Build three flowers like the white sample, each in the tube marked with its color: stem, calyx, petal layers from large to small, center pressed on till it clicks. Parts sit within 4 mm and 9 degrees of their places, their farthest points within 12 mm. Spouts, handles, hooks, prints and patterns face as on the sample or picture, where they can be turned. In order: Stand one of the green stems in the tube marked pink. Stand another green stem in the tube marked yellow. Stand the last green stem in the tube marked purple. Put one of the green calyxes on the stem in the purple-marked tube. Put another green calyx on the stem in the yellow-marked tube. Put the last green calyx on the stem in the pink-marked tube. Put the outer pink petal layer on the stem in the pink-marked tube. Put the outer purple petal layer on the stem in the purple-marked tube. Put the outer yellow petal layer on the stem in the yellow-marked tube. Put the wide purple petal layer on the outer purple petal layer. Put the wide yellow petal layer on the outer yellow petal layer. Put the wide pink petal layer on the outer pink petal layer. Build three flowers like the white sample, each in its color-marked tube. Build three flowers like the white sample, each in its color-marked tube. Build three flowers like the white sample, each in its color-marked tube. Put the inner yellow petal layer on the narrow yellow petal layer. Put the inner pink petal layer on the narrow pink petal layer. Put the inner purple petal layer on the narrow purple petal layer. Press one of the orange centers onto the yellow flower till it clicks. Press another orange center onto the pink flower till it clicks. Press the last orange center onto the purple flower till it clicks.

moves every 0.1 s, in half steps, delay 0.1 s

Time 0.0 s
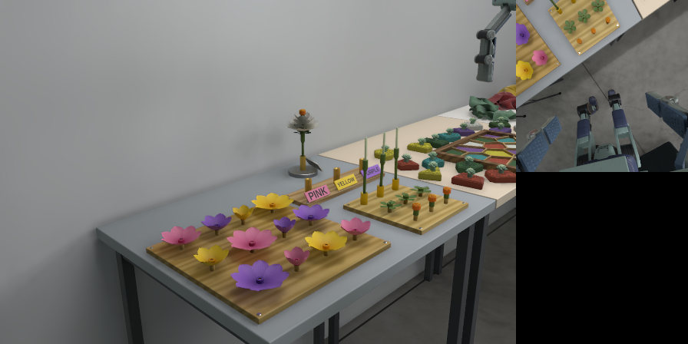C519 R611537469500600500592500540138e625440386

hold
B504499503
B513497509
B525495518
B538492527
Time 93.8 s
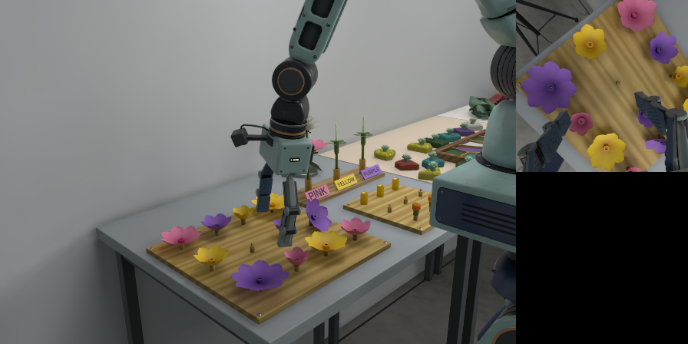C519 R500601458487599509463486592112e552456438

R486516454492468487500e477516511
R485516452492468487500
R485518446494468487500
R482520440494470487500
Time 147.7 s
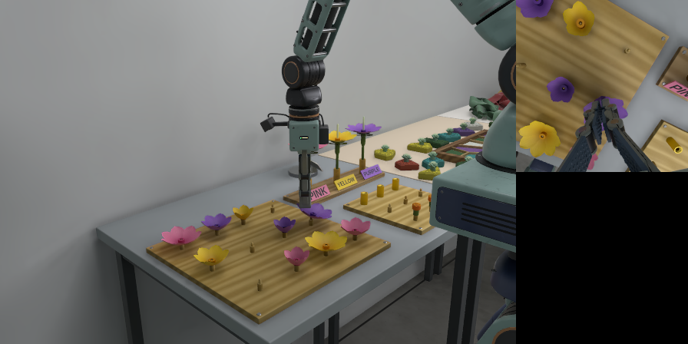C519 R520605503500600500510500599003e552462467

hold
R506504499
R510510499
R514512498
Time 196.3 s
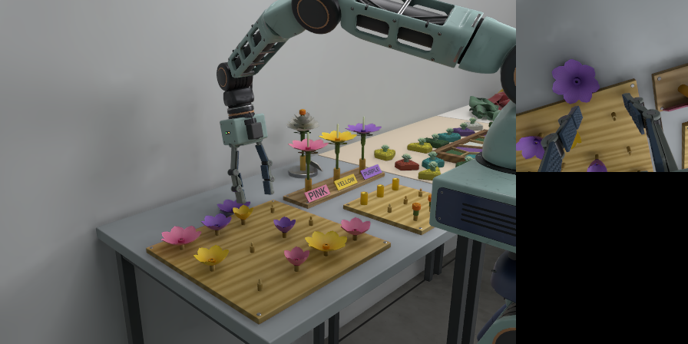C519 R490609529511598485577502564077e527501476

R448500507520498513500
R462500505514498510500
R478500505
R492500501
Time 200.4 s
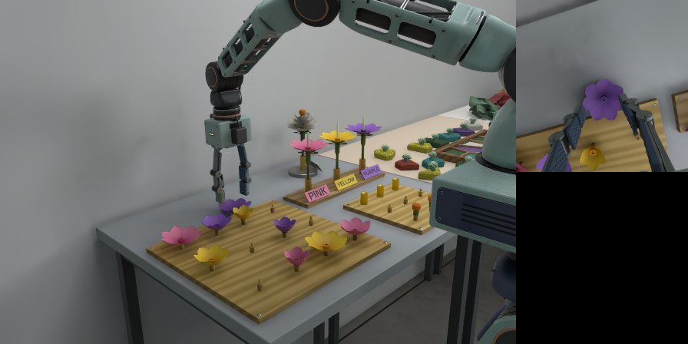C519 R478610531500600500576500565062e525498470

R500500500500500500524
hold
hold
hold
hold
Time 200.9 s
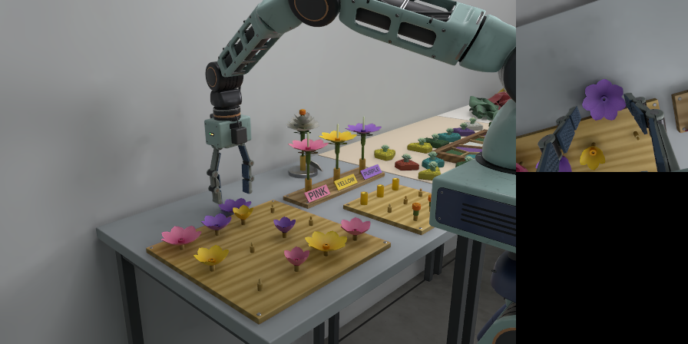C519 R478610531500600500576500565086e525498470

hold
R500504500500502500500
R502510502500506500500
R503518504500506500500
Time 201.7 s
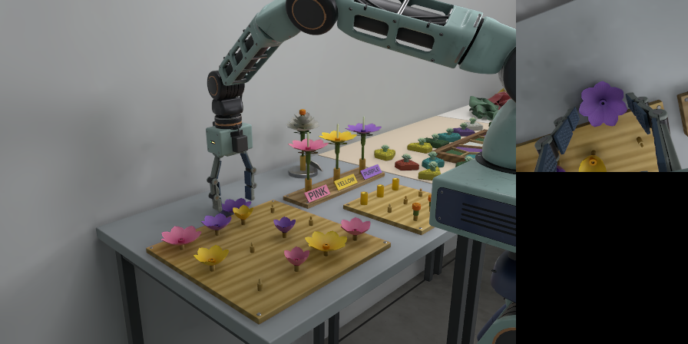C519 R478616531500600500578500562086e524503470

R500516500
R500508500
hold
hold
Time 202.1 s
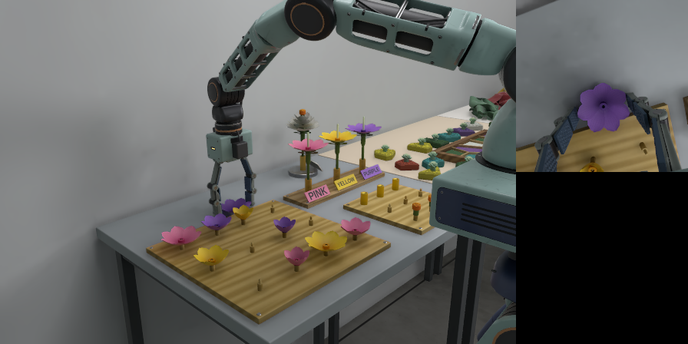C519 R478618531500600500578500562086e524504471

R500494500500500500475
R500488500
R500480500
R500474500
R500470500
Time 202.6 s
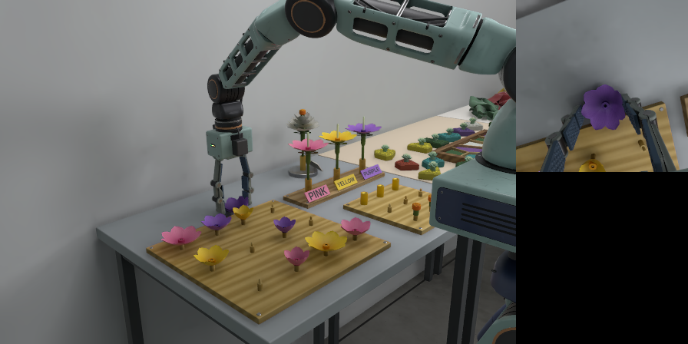C519 R478616531500600500578500562062e524502470

R500472500
R500478500
R500486498
R500492498
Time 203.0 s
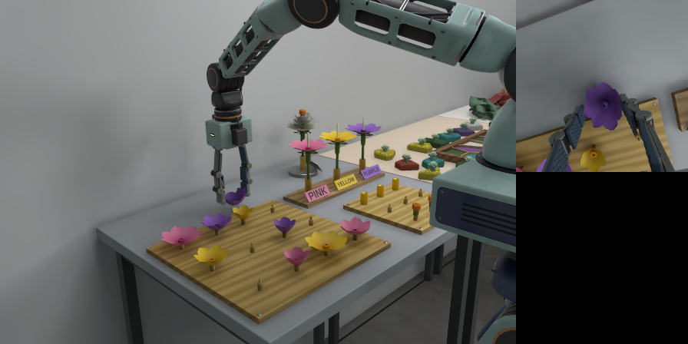C519 R479610531500600500578500562061e525498469

hold
hold
hold
R500494500
R500484500
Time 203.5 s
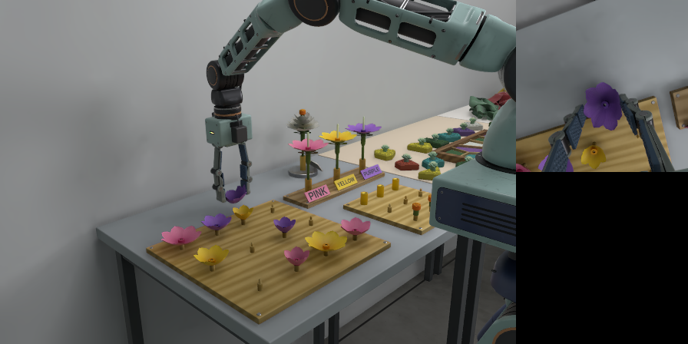C519 R479609531501600500578500562061e525498469

R502474500
R506468497
R521466491500498502500
R538466483500496502500
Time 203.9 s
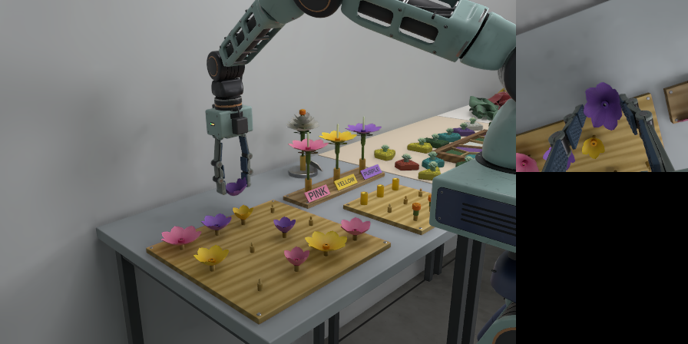C519 R479603531500600500578500563061e526495468

R553474475499494504500
R558484470497492506500e530440480
R562488469497490506500
R564488469499490506500
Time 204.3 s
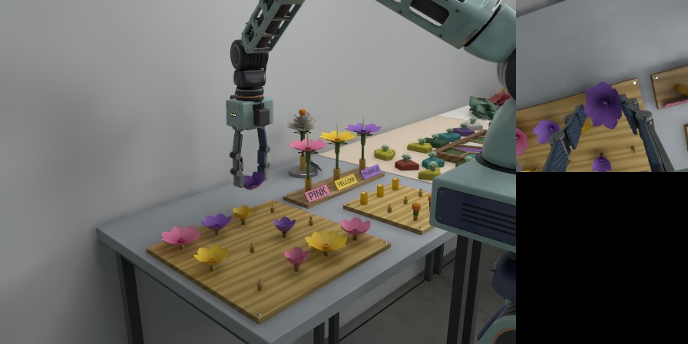C519 R491598525496600499574504567061e532481464

R564488469497490506500
R567488471497488506500
R565488473497488506500
R565486475497490506500
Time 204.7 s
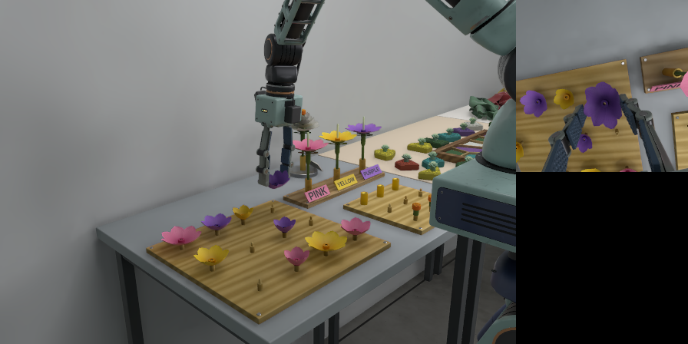C519 R505595519490599497568509573061e542469463

R568484481497490506500
R567482489497490506500
R566480499497488506500
R566478507497488506500e546474510
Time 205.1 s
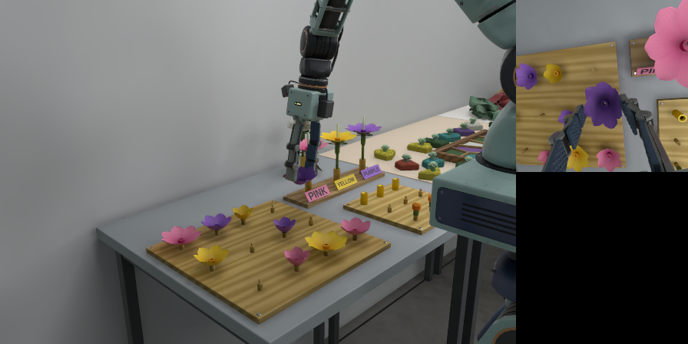C519 R522591516483598495560514579061e558457465

R565476515497490506500
R562476522497490508500
R556476529497490508500
R555474537499490506500
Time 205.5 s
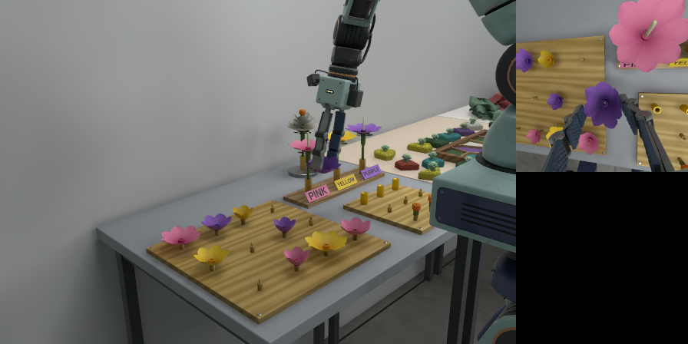C519 R536585521477597492552519583061e568453469

R550472542499488506500
R548472544497488506500
R548474544497490506500
R550474542499490506500
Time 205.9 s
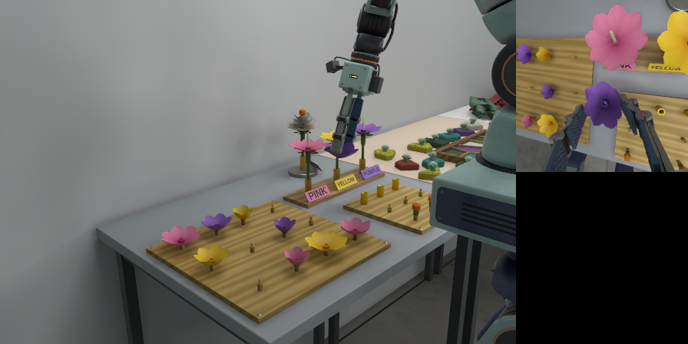C519 R547579530473596488544523587061e574453474

R550474544499490508500
R548474544497490508500e514510530
R548474544497490506500
R548474544499490506500
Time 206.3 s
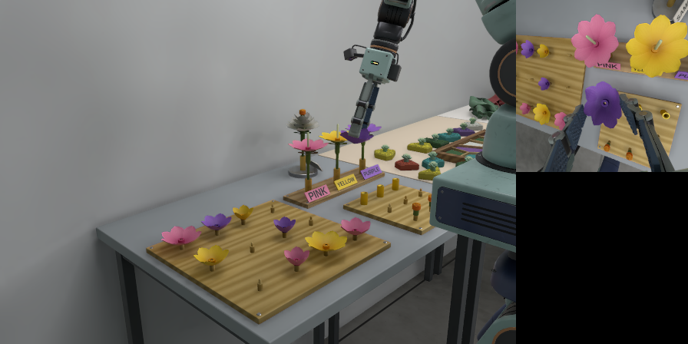C519 R557574539469594485536526589061e578454479

R547474546
R541476551500496502500
R534478558
R527482563
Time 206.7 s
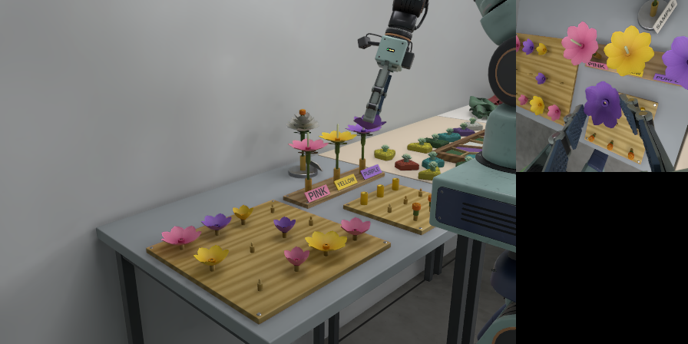C519 R567568549467593483531528591061e581457485

R513486569
R502492570
R491498566
R486500558
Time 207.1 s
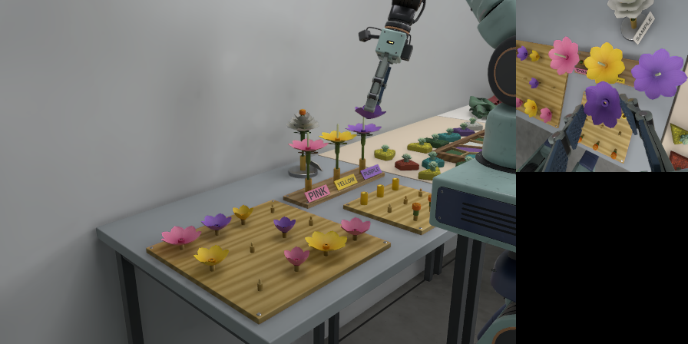C519 R569565564468593483531528591061e582464495

R484500547
R485502538e491530523
R488502528
R492502517
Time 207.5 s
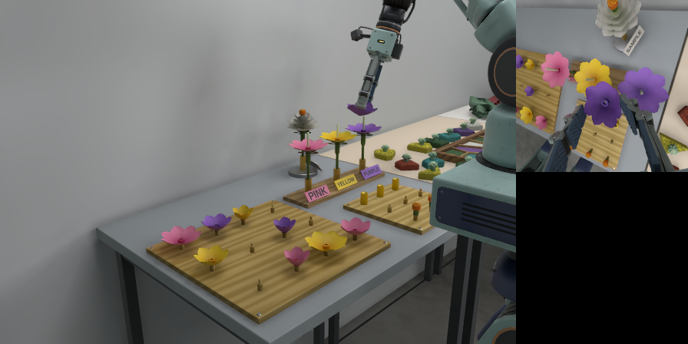C519 R565566574468593483531528591061e581473503

R497500508
hold
hold
hold
R503500506
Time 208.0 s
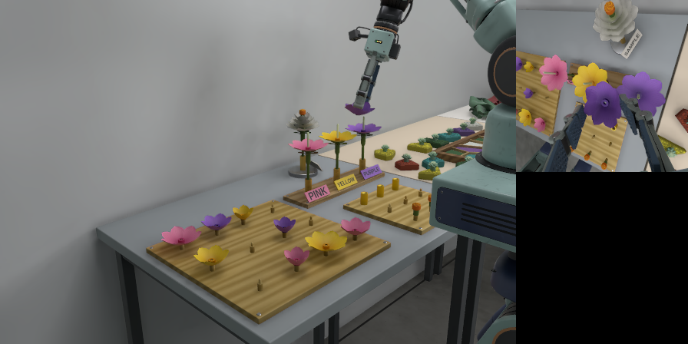C519 R565566576467593483531528591061e581474504

R504498512
R507498519497500496500
R509498525497498494500
R512500529497498492500
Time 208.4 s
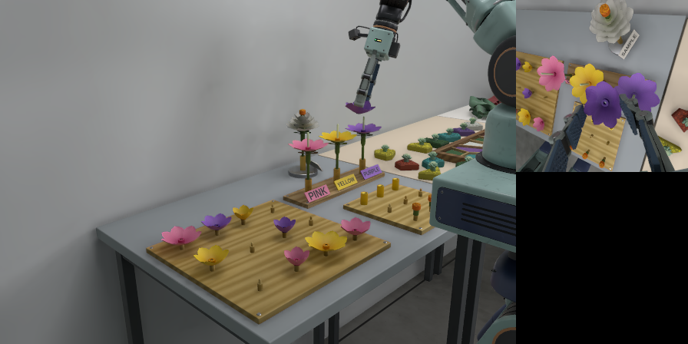C519 R566565579469593482531528591061e581476506

R514500528497498492500
R512498529497496492500
R512498531497496492500
R512504529497498494500
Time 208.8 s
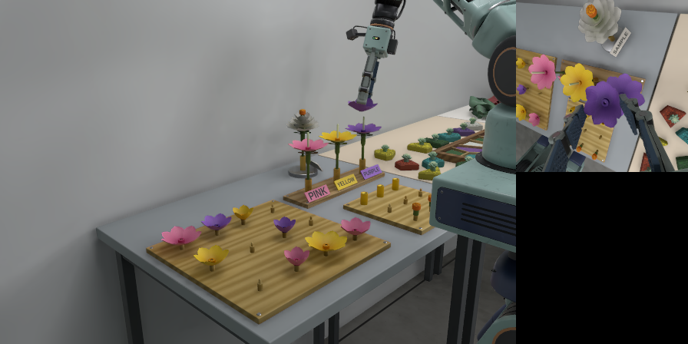C519 R569565585475595479531528591061e583485512

R509512521497498494500
R506514511
R501512504500500498500
R500506500
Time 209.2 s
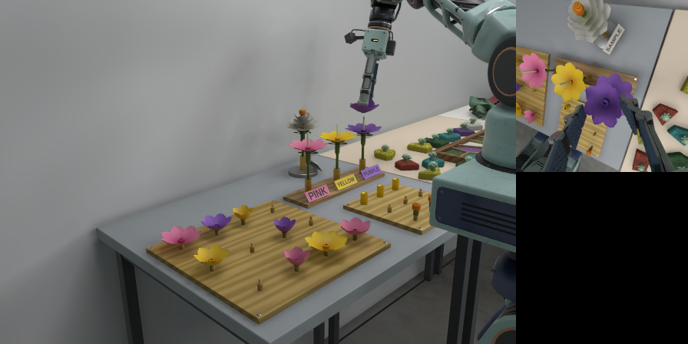C519 R570567589479595477531529591061e585494517

hold
hold
hold
R500504500
R500508500
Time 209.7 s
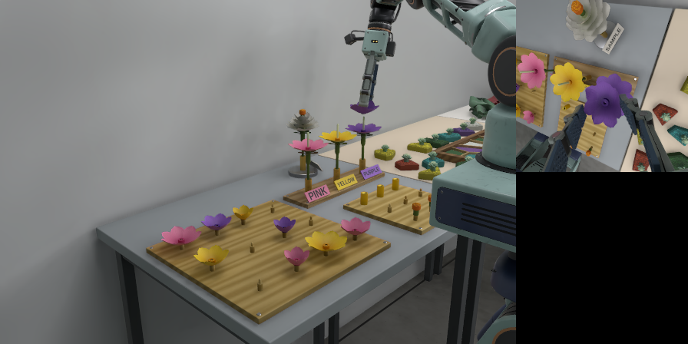C519 R571568589479595477531529591061e585494517

R500510500
R500508498
R498506498
R498504500
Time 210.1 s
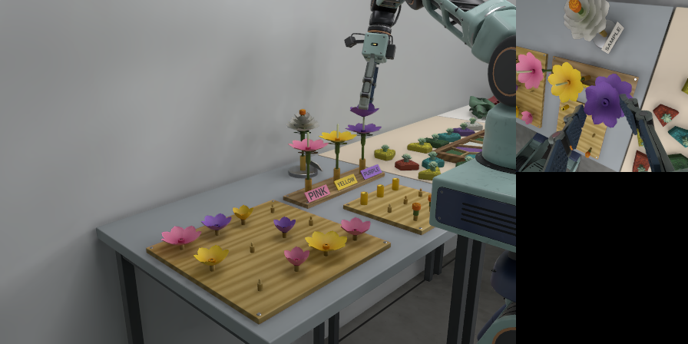C519 R570570589479595477531529591061e585494517

R498506500
R500508500
R500510500
R500510500
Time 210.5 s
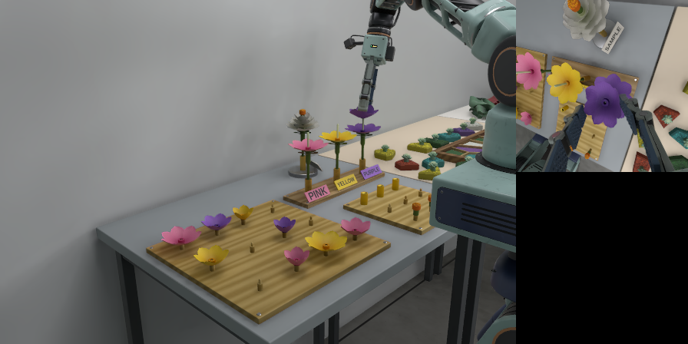C519 R570571589479595477531529591061e584495517

R500510500
R500510500
hold
hold
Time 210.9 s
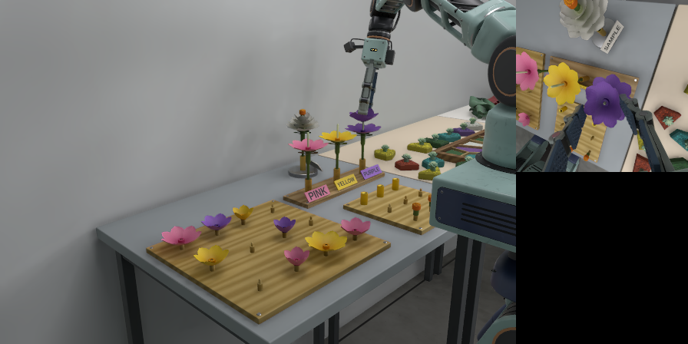C519 R570573589479595477531529591061e584495518

hold
R500504500502500498500
R500510500503500495500
R500514500505500495500
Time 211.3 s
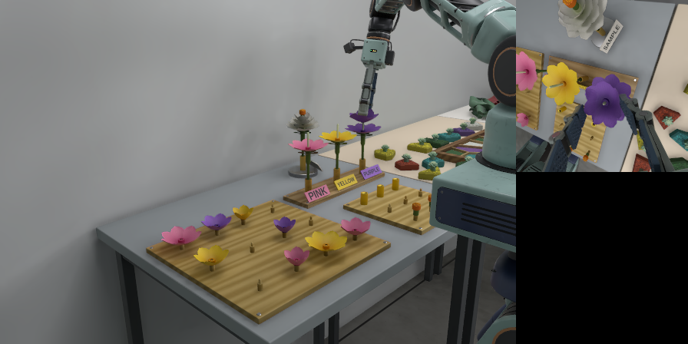C519 R570574589480595478531528591061e584495517

R500518500507500493500
R500516500507500493500
R498512498505500495500
R502506500504500497500
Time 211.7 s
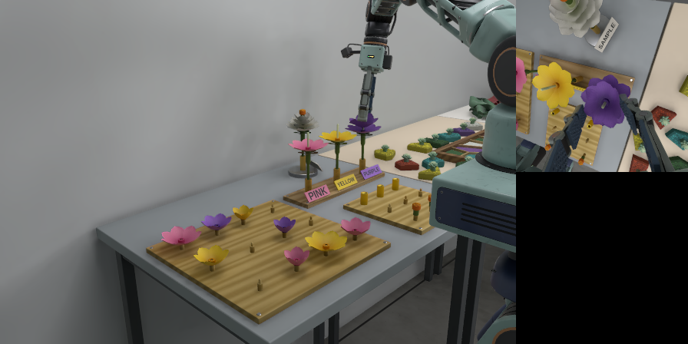C519 R570577589484597482533522592061e580492515

hold
R500500500
hold
hold
hold
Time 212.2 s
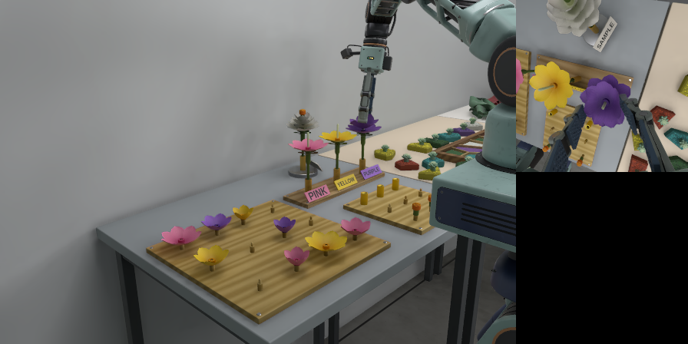C519 R570578589485597483533521592061e579491514

R500500500500500500529
hold
hold
hold
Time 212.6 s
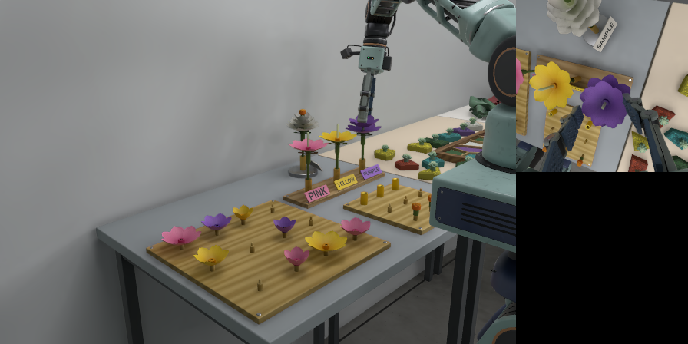C519 R570578589485597484533521592084e579491514

hold
hold
hold
hold
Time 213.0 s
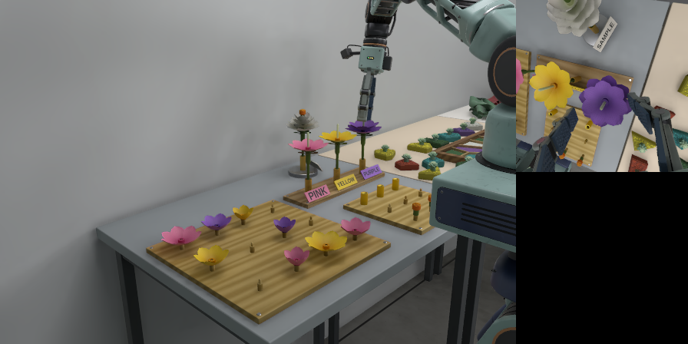C519 R570578589485597483533521592090e579491514

R500496500502500498500
R500486500505500493500
R500476500513500488500
R498468500520498483500
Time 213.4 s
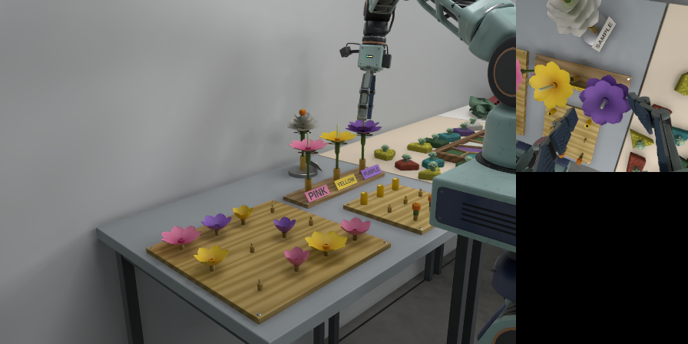C519 R570575589489599488533515593090e576487511

R496466501520498481500e453456452
R496472499516500486500
R498484500509500493500
R500492500
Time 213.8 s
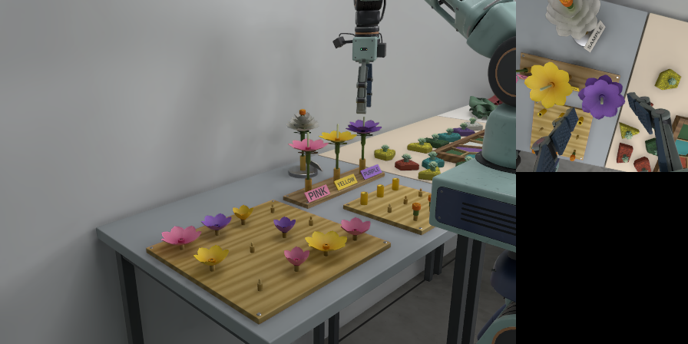C519 R569570588499600500534500594090e569479503

R500498502500500498500
hold
hold
R496502482500500500496
